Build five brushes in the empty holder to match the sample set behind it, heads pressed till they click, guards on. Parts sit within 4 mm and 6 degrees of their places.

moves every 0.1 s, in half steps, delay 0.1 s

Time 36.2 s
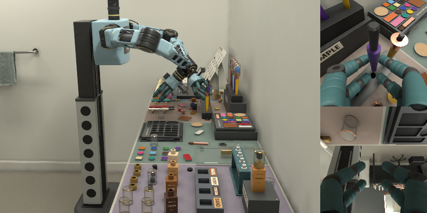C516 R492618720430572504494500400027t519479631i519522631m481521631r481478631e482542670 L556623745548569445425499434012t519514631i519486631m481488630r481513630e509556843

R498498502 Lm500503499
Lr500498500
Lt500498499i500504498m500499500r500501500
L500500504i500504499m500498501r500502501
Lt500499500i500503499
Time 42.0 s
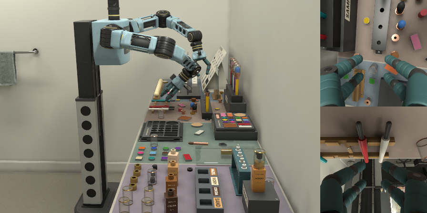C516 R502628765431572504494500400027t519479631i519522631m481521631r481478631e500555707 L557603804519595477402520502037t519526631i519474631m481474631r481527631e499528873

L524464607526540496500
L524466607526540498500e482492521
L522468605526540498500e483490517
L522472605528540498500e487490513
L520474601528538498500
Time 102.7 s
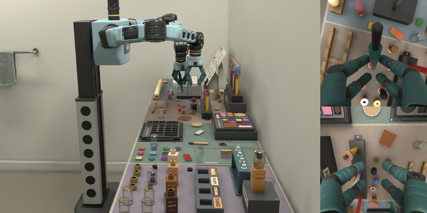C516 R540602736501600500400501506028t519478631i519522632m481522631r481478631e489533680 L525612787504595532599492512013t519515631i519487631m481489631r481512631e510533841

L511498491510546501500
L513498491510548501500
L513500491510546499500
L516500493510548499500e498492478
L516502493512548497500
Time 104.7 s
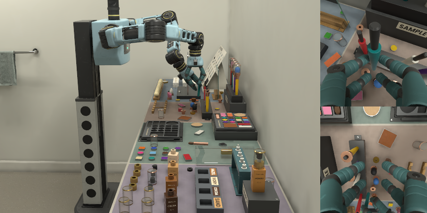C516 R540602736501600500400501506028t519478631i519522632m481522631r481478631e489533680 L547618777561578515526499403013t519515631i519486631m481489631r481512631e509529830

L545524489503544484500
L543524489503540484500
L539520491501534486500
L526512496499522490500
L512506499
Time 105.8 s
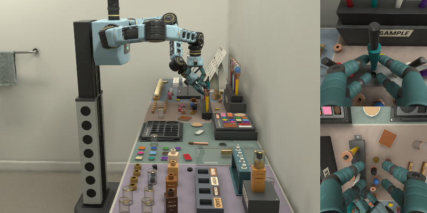C516 R540602736501600500400501506028t519478631i519522632m481522631r481478631e489533680 L557624774572570495493500400013t519515631i519486631m481489631r481512631e510533832

L484520501
L492526501
L496526502
L498518502
hold
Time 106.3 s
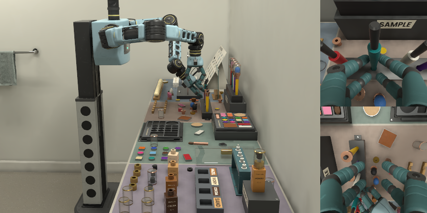C516 R540602736501600500400501506028t519478631i519522632m481522631r481478631e489533680 L554628774571571496493501400013t519515631i519486631m481489631r481512631e510535831

hold
hold
L498508502
L498518502
L498524500
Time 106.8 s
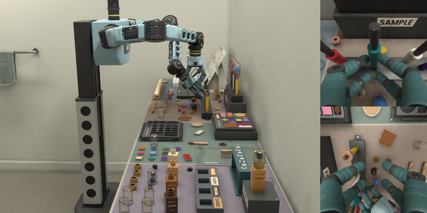C516 R540602736501600500400501506028t519478631i519522632m481522631r481478631e489533680 L554630774571571496493501400013t519515631i519486631m481489631r481512631e510536830

L498520500e502528500
L498512502t500499500i500501500
Lt500501500i500499500m500499500r500501500
L498502502t500504500i500496500m500496500r500504500
Lt500506500i500494500m500494500r500506500
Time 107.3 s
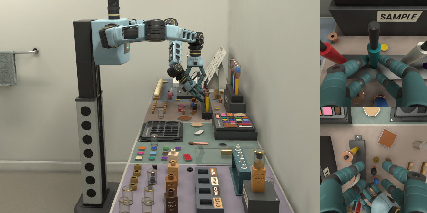C516 R540602736501600500400501506028t519478631i519522632m481522631r481478631e489532681 L554634774571571496493501400014t519516631i519485632m481488631r481512631e510540830

Li500493500m500492500r500508500
Lm500493500
Li500498499
hold
hold
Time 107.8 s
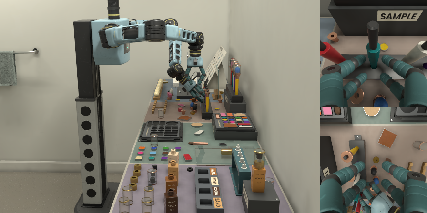C516 R540602736501600500400501506028t519478631i519522632m481522631r481478631e489532681 L554634774571571496493501400026t519521631i519479631m481480631r481520631e510540830

hold
hold
hold
hold
hold
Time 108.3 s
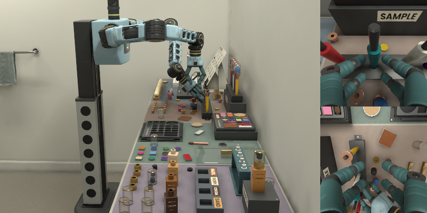C516 R540602736501600500400501506028t519478631i519522632m481522631r481478631e489532681 L554634774571571496493501400026t519521631i519479631m481479631r481521631e510540830

hold
hold
hold
L498498502
hold
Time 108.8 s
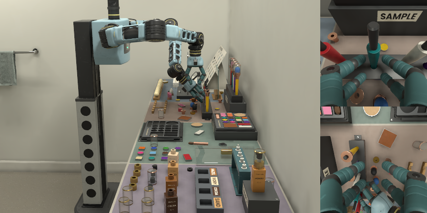C516 R540602736501600500400501506028t519478631i519522632m481522631r481478631e489532681 L554634774571571496493501400026t519521631i519479631m481479631r481521631e510540830

hold
hold
hold
L478478504t500505499i500494500m500494500r500506500
L458460505500496500500
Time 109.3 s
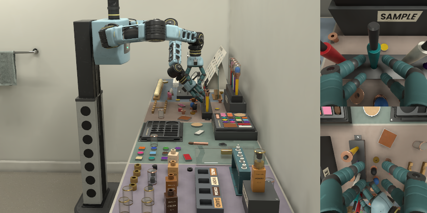C516 R540602736501600500400501506028t519478631i519522632m481522631r481478631e489532681 L554633774571571496493501400028t519522631i519478631m481478631r481521631e510540831

L448450506498484504500m500495500
L450454508499472508500t500502500
L457460509499462512500
L459468511499458514500
L463474515499456516500
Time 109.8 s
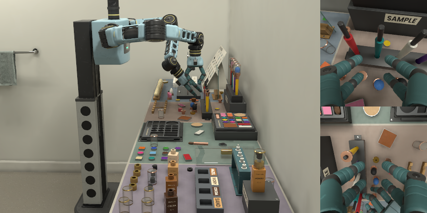C516 R540602736501600500400501506028t519478631i519522632m481522631r481478631e489532681 L545624776567574506509500400037t519526631i519473631m481473631r481527631e510535831

L465478517497454516500
L469482520497454516500
L470486522495454514500
L474490524495456514500
L476492526493456513500
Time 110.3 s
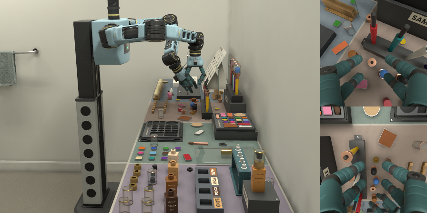C516 R540602736501600500400501506028t519478631i519522632m481522631r481478631e489532681 L538620780553581524542500409037t519526631i519473631m481473631r481527631e510534831

L476494526493456513500
L478494528493454513500
L478496526491454513500
L480498528491454511500
L480498528489456509500
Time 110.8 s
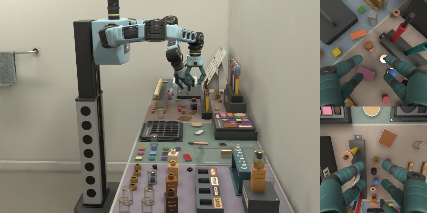C516 R540602736501600500400501506028t519478631i519522632m481522631r481478631e489532681 L533619786535587534569501428037t519526631i519473631m481473631r481527631e510536834

L480498528489456509500e500504526
L480498528487456509500
L480498528487456509500
L480498528486456507500
L480498528486454507500
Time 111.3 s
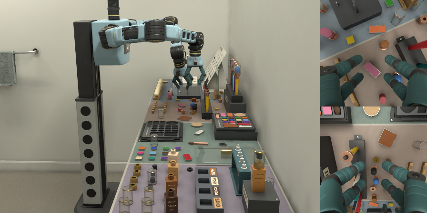C516 R540602736501600500400501506028t519478631i519522632m481522631r481478631e489533680 L528619791517592534589500454037t519526631i519473631m481473631r481527631e510537841

L482498525486454505500
R496502506 L480498526486456505500
R494518527 L480498526486456503500
R488536555 L480498526486456503500
R482556580 L480496528486456501500e489502545
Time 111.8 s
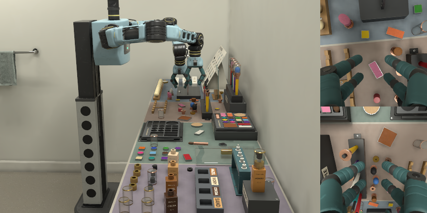C516 R540604739501600500400501506028t519478631i519522632m481522631r481478631e490533681 L524619796504596528599500486037t519526631i519473631m481473631r481527631e509539851

R479566596500502500500 L478496528486456501500e486498551
R480574602 L478496526486456499500e484496551
R484576602 L478496524486454497500
R495580599500500498500 L478494524486454497500
R505584590 L478494524486456497500
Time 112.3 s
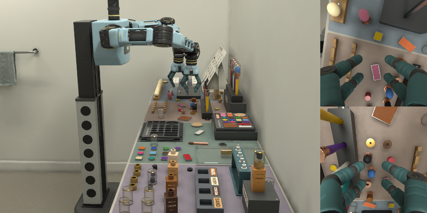C516 R537621761500600499400500507028t519478631i519522632m481522631r481478631e499542699 L519618802497599516597500524037t519526631i519473631m481473631r481527631e505539864

R515580573e519552587 L478494524486456495500
R518568551502500500500e509544568 L476494522486456495500
R514544527e505528546 L476494522485456493500
R507522510502500500500 L475494520487456493500
L477496518489462493500
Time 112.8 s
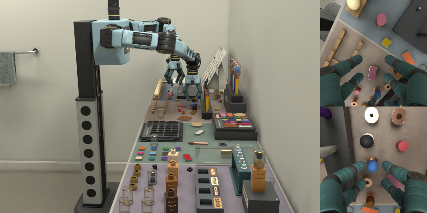C516 R540633772499600499400499507028t519478631i519522632m481522631r481478631e501550711 L515617807497600505586500551037t519526631i519473631m481473631r481527631e500539874

L481496513492468495500
L489498509496480496500
hold
hold
hold
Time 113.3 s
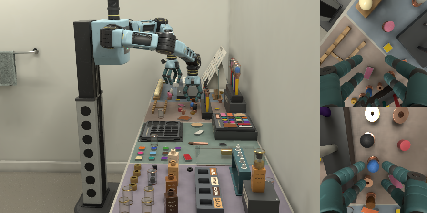C516 R540634772500600500400500507028t519478631i519522632m481522631r481478631e501550712 L513617809500600500575500566037t519526631i519473631m481473631r481527631e496540880

hold
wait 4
L498500496
hold
R498498498
hold
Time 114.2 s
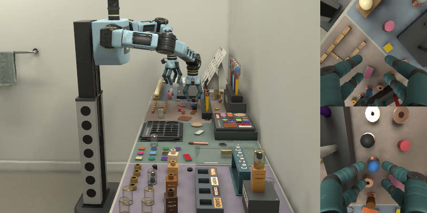C516 R540634772500600500400500507028t519478631i519522632m481522631r481478631e501550712 L513617809500600500575500566037t519526631i519473631m481473631r481527631e496540880

hold
R498524496
R500548494
R498564496
R498562498 L498498500
R496542498
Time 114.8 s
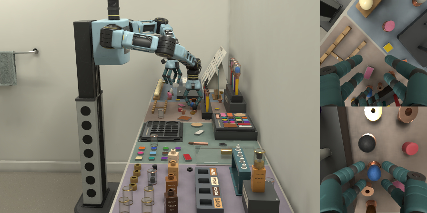C516 R540642772499600500400499507028t519478631i519522632m481522631r481478631e501554713 L513617809500600500575500566037t519526631i519473631m481473631r481527631e496540880

R498522498
hold
Rt500506500i500494500m500494500r500505500
hold
R498498498t500506500i500494500r500505500
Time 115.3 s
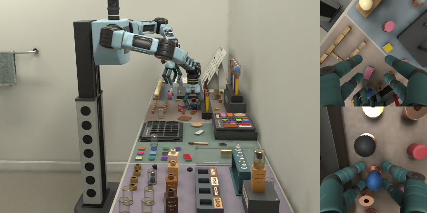C516 R540646771500600500400500507023t519480631i519520632m481520631r481480631e500557715 L513617809500600500575500566037t519526631i519473631m481473631r481527631e496540880

Rt500506500i500494500m500494500r500505500
Rt500506500i500494500m500494500r500505500
Rt500506500i500494500r500505500
Rt500506500i500494500m500494500r500505500
Rt500506500i500494500m500494500r500505500
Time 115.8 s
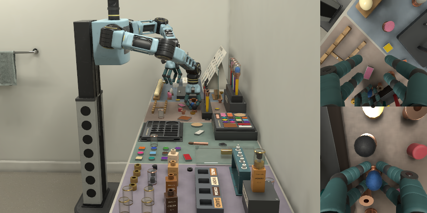C516 R540646771500600500400500507004t519490631i519510632m481511631r481488631e500557715 L513617809500600500575500566037t519526631i519473631m481473631r481527631e496540880

Rt500506500i500494500m500494500r500505500
Rm500494500r500505500
Rt500502499i500497499m500497499r500502499
Rt500507497i500490496m500491496r500508497
Rt500508496i500487494m500489494r500511495
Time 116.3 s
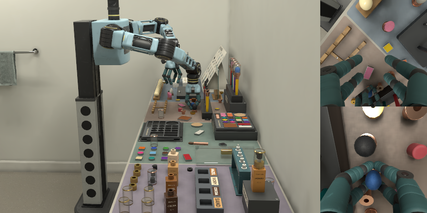C516 R540646771500600500400500507000t519494632i519507632m481507632r481490632e500557715 L513617809500600500575500566037t519526631i519473631m481473631r481527631e496540880

Rt500510496i500485493m500487494r500513495
Rr500512495
hold
hold
R498466498
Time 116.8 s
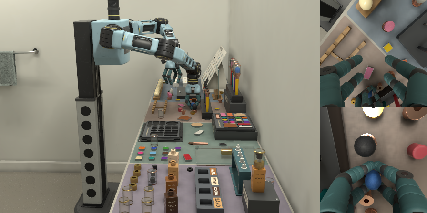C516 R540646771500600500400500507000t519495632i519506632m481506631r481493631e500557715 L513617809500600500575500566037t519526631i519473631m481473631r481527631e496540880

R496432498500504498500 L500500496500498500500
R493398492502516498500e505440464 L517500483500486500500
R487384485502530498500e503426458 L534504465500474502500
R492378469502540498500 L553508452500462502500
R498380450500544498500 L564514443498456502500
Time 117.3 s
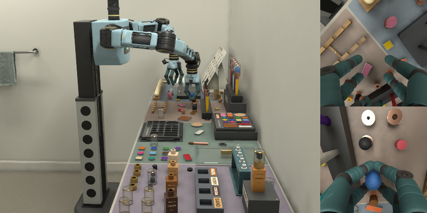C516 R539629770501600501402501518000t519495632i519506632m481506631r481493631e501549709 L516618806499600500569501573037t519526631i519473631m481473631r481527631e498540877

R513388433500546500500 L570522439498452500500
R528398422500546500500 L571528435500450498500
R543414411500548502500 L569538433500450498500e536522415
R555428404500546504500 L567546433500452496500
R567448401500546504500e488482475 L558554440500456496500
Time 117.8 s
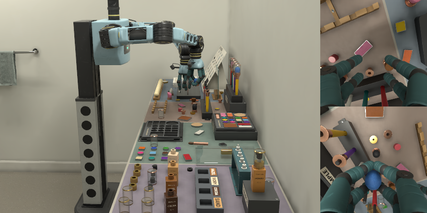C516 R544607755502600500413502550000t519495632i519506632m481506631r481493631e498536696 L532624792498600500539501592037t519526631i519473631m481473631r481527631e506544862

R571464402500544504500 L546554448500464496500
R568482411498540502500 L528538468500476498500
R555496428498534500500
R535504455 L502506498
hold
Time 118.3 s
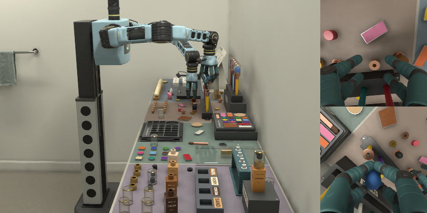C516 R559602735500600500433499574000t519495632i519506632m481506631r481493631e496535692 L540632784499600500519500598037t519526631i519473631m481473631r481527631e509550849

R502500496500504498500 L496500502
hold
hold
R498500500
hold
hold
